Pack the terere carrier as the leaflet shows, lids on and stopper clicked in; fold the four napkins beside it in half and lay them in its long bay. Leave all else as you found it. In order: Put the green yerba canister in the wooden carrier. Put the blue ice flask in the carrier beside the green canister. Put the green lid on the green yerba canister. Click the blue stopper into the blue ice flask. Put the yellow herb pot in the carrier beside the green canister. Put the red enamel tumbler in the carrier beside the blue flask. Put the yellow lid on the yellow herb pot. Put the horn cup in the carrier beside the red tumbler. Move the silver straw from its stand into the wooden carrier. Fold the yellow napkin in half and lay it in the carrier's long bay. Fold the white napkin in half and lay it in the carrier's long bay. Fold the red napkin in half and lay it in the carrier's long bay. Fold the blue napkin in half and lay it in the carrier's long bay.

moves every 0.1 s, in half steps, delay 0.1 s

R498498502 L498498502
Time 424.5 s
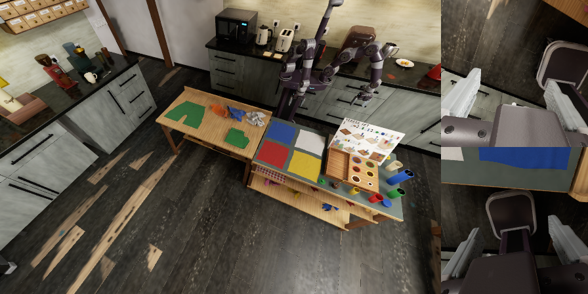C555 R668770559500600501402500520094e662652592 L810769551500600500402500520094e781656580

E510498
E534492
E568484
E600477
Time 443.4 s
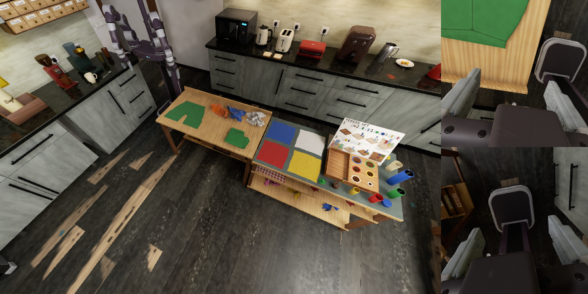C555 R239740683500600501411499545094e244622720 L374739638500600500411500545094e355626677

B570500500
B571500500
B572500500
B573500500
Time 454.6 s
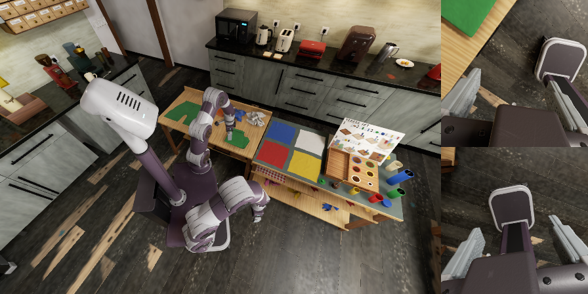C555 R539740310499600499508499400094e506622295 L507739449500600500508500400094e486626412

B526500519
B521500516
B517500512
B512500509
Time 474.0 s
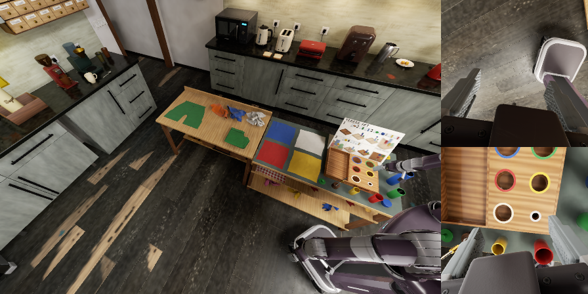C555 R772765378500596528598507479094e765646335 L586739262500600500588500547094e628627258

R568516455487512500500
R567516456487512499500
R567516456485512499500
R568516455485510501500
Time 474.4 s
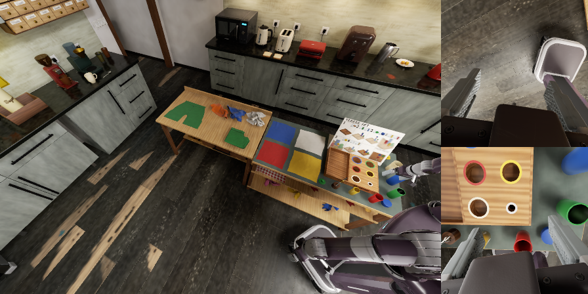C555 R785769369501598519595505470094e775646339 L586739262500600500588500547094e628627258

R568516455485512501500
R568516455487512500500
R567514456487512499500
R567514456485512499500
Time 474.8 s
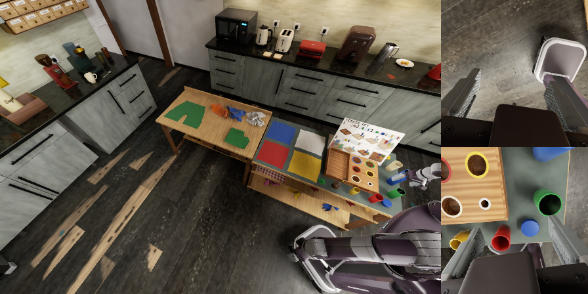C555 R799772360500599510592504462094e789646342 L586739262500600500588500547094e628627258

R565514456485510501500
R554514462489508500500
R539510473493506498500
R522504485496504500500
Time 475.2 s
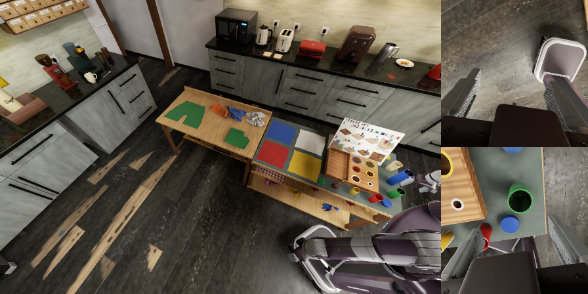C555 R811775352500600502590501456094e803648344 L586739262500600500588500547094e628627258

hold
hold
hold
hold
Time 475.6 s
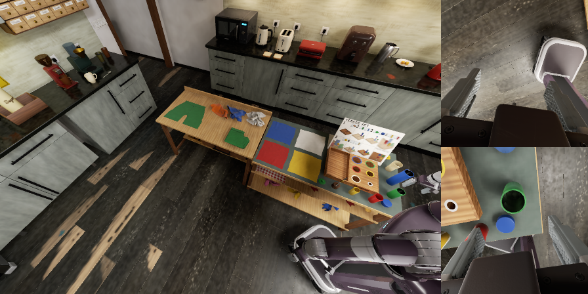C555 R813775351499600500589501455094e807649345 L586739262500600500588500547094e628627258

hold
hold
R497500499
hold
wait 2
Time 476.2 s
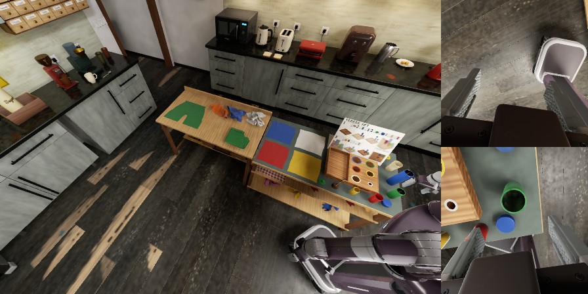C555 R812775351500600500589500455094e806649345 L586739262500600500588500547094e628627258

R503512501500500500482
R504528505
R505548507
R505560509
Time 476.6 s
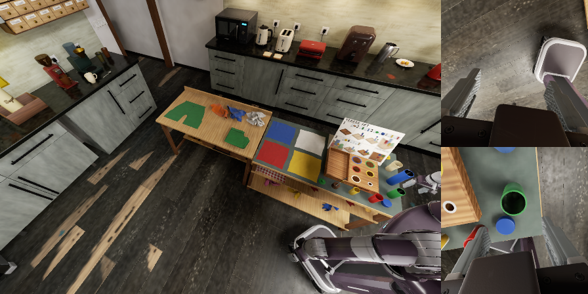C555 R813778351500600500589500455076e807652345 L586739262500600500588500547094e628627258

R505564509
R505562509
R502556506
R501552504
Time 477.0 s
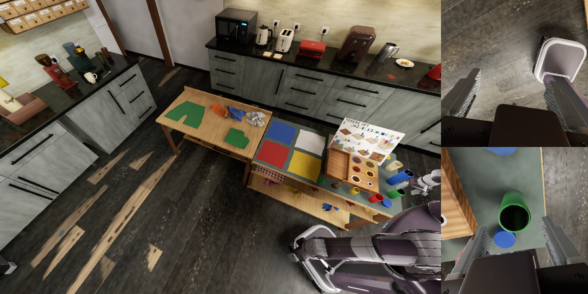C555 R814792353499600500589501455076e808665348 L586739262500600500588500547094e628627258

R501548502
R503546501
R502538499
R500526500
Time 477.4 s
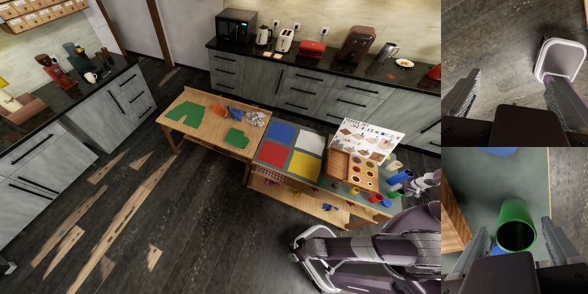C555 R814803354499600500589500455076e808676348 L586739262500600500588500547094e628627258

R500512500
hold
hold
hold
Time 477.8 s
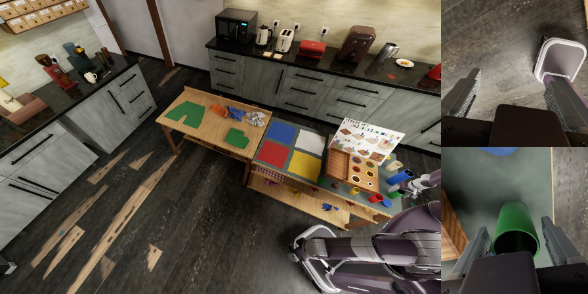C555 R814807353499600500589500455076e808680348 L586739262500600500588500547094e628627258

R500498500500500500494
hold
R500500500
R500500500500500500494
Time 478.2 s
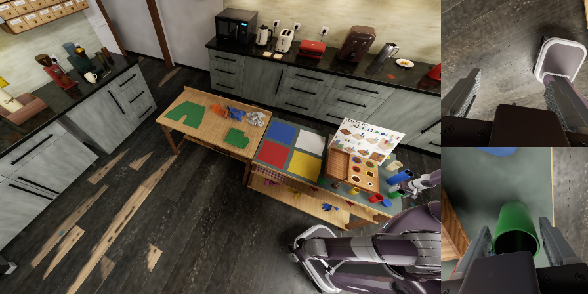C555 R814807354500600500589500455070e808680348 L586739262500600500588500547094e628627258

hold
R499498498500500500494
hold
R501498497500500500494
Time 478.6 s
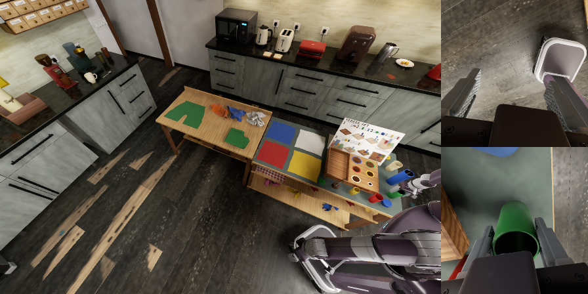C555 R814807354500600500589500455058e808680348 L586739262500600500588500547094e628627258

hold
R500500500500500500494
hold
hold
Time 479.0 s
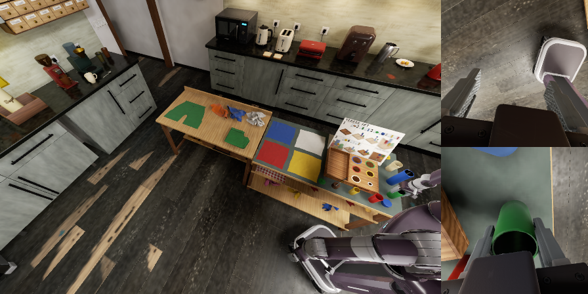C555 R814807354500600500589500455053e808680348 L586739262500600500588500547094e628627258

hold
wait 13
R500486500
R500472500
R500454500
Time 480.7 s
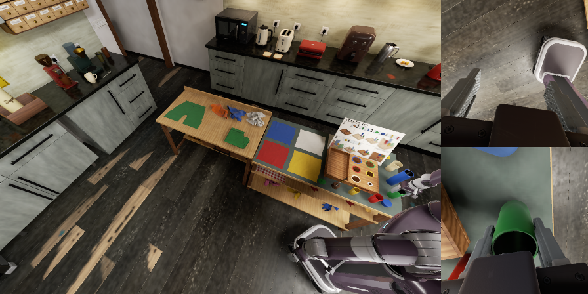C555 R814805354500600500589500455053e808679348 L586739262500600500588500547094e628627258

R499442496
R499436498
R496438501500500500500
R489448511
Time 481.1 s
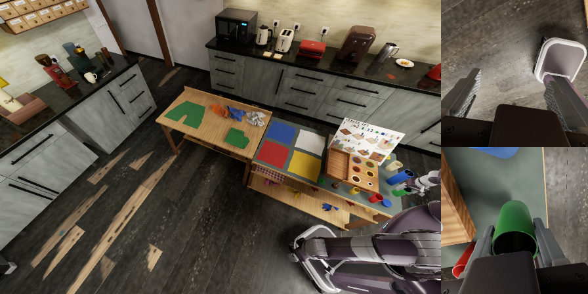C555 R814793354500600500589500455053e808668348 L586739262500600500588500547094e628627258

R481460524
R471476541
R464488556
R458496563
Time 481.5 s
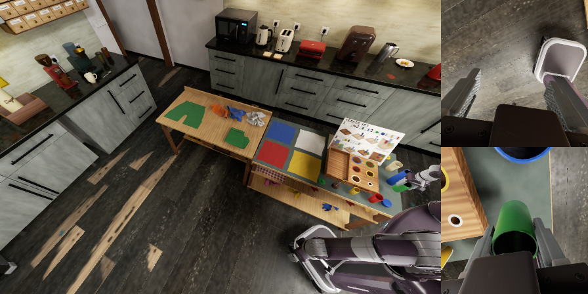C555 R809786360500600500589500455053e804659352 L586739261500600500588500547094e628627258

R456496566
R457496568
R462496570
R473498574
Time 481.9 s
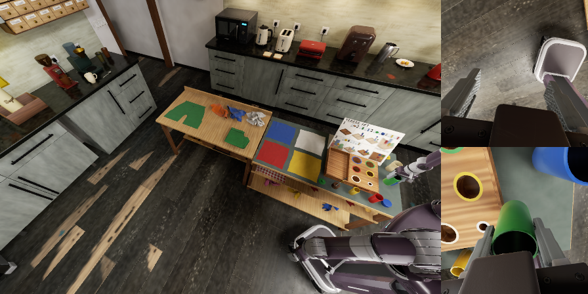C555 R800786374501600500589499455053e796659364 L586739262500600500588500547094e626625258

R485498578e462518508 Le529522498
R497500582e472528500
R509502586e479538495
R512504606e480552497
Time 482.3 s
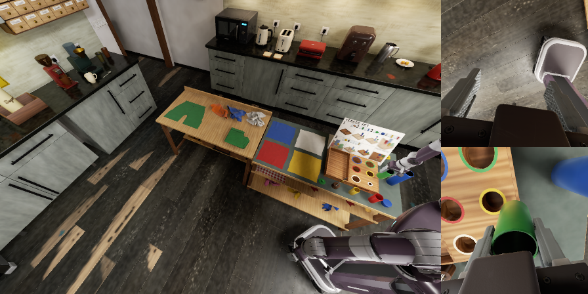C555 R796786384503600504589499455053e789660370 L586740262500600500588500547094e627626258

R511504637490500508500
R511508671e467590510 Le500500500
R483518675e466608513
R455512652
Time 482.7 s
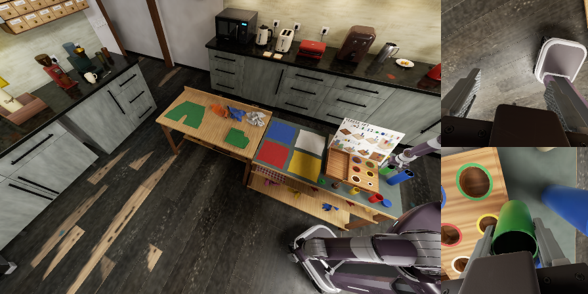C555 R804788397511599499588490453053e788664371 L586740261500600500588500547094e627626258

R468492596
R497494531
hold
hold
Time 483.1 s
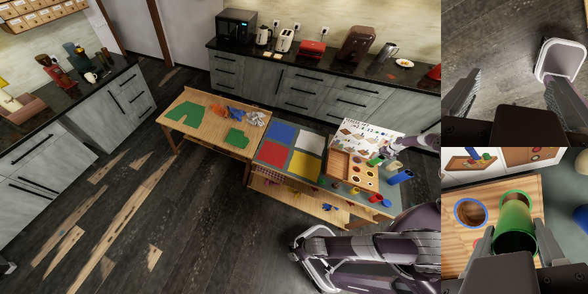C555 R799788415500600500589500455053e784678372 L586739262500600500588500547094e629628258

hold
R501506502
R503512501
R504516499
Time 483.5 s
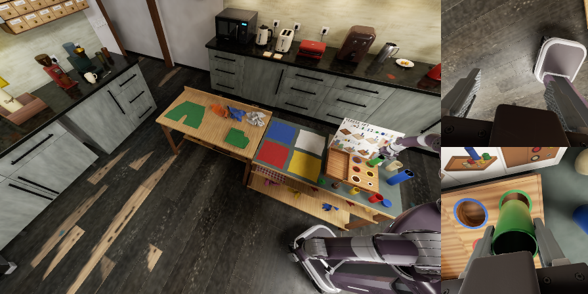C555 R799789415500600500589500455053e784678372 L586739262500600500588500547094e629628258

R506520498
R504522499
R501522497
R500522500
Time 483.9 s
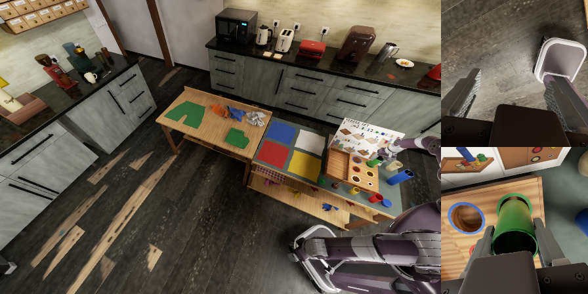C555 R800794415500600500589500455053e785684372 L586739262500600500588500547094e629628258

R499522498
R499522498
R501522497
R501522497
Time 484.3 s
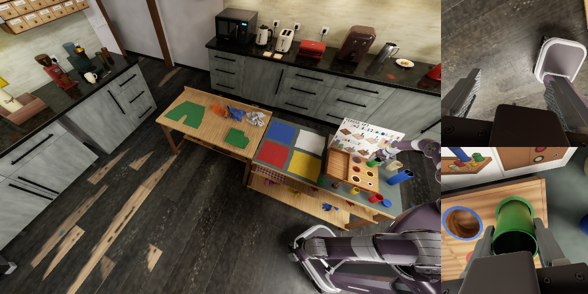C555 R800799415500600500589500455053e784689371 L586739262500600500588500547094e629628258

R499520498
R499516498
R500512500
hold
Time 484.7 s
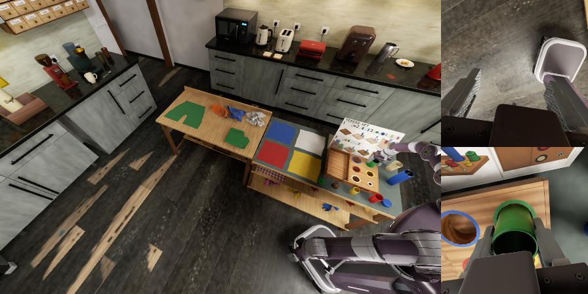C555 R800803415500600500589500455053e784695370 L586739262500600500588500547094e629628258

hold
hold
R499502498
R499504498
hold
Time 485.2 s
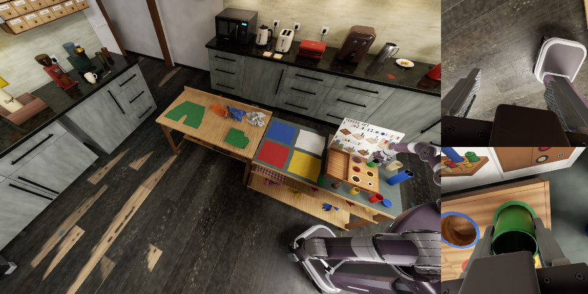C555 R800804415500600500589500455053e784697370 L586739262500600500588500547094e629628258

hold
hold
R501506497500500500527
hold
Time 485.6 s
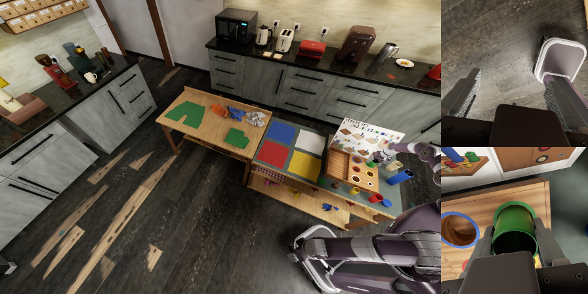C555 R800804415500600500589500455056e784697370 L586739262500600500588500547094e629628258

hold
hold
R499496498
hold
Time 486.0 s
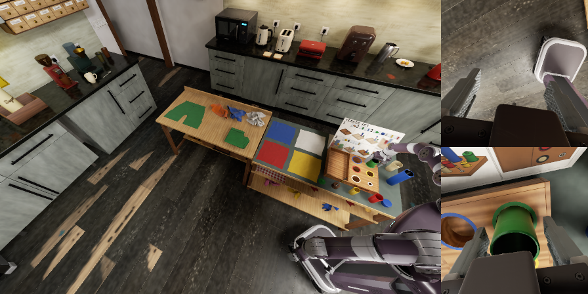C555 R800805415500600500589500455080e784698369 L586739262500600500588500547094e629628258

hold
hold
R501484497
R501468497
R500450500
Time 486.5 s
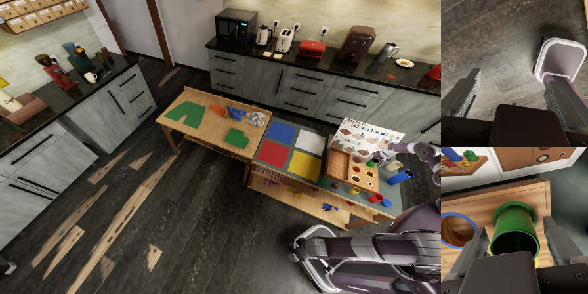C555 R800804415500600500589500455080e784696370 L586739262500600500588500547094e629628258

R499440498
R500434496
R503434492
R513438482
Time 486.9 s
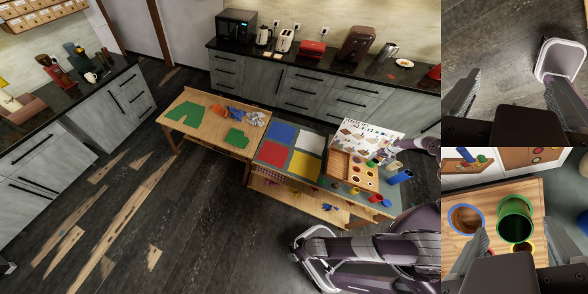C555 R800792415500600501589500455080e785682372 L586739262500600500588500547094e629628258

R521444471
R529450457
R534454449
R539460445
